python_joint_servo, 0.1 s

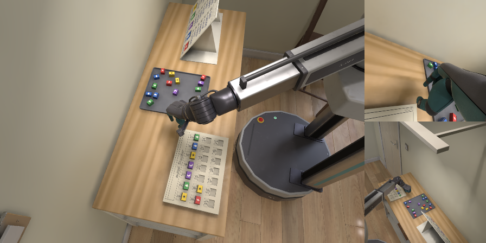R joints -39 78 172 -37 -67 77, 647 369 71, -1 -1 -100, 89 -45 -1, 13, tips 15 26 122, 15 71 123, 6 37 87, -9 31 78, -19 32 70. Torso joints 705. Base. Camera 496 779 855, 14 -47 -87, -95 -31 1
arm.servo_j([-0.688, 1.367, 0.172, -0.639, -1.166, 1.349])
arm.gripper.move(0.013)
arm.move_thumb(0.015, 0.026, 0.122)
arm.move_index(0.015, 0.071, 0.123)
arm.move_middle(0.006, 0.037, 0.087)
arm.move_ring(-0.009, 0.031, 0.078)
arm.move_little(-0.019, 0.032, 0.070)
torso.move(0.705)
base.move(0.000, 0.000, 0.000)

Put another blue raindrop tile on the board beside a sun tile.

arm.servo_j([-0.611, 1.367, 0.179, -0.644, -1.161, 1.356])
arm.move_thumb(0.015, 0.025, 0.122)
arm.move_index(0.015, 0.070, 0.123)
arm.move_middle(0.006, 0.036, 0.087)
arm.move_ring(-0.008, 0.031, 0.077)
arm.move_little(-0.017, 0.032, 0.070)
